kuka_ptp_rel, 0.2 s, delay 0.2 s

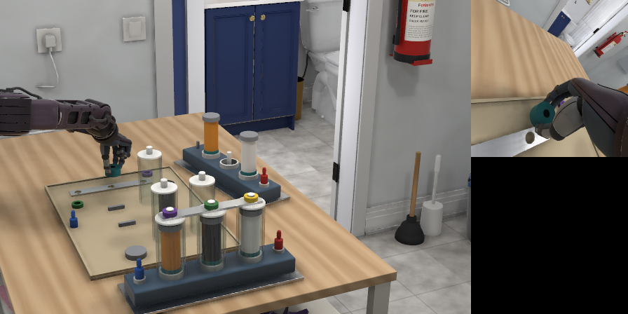R joints 94 35 -111 80 103 -36 -10, 595 -87 54, 0 0 -100, 66 75 0, 32, tips 13 16 104, 20 60 105, 5 60 105, -9 36 47, -18 35 43. Torso joints 665. Base. Camera 235 -1921 847, 33 86 -38, 94 -35 1

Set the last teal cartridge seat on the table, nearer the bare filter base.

PTP_REL {A1 -2.34, A2 -7.58, A3 1.63, A4 -8.67, A5 -0.03, A6 -0.93, A7 1.00}
GRIP(17.1)
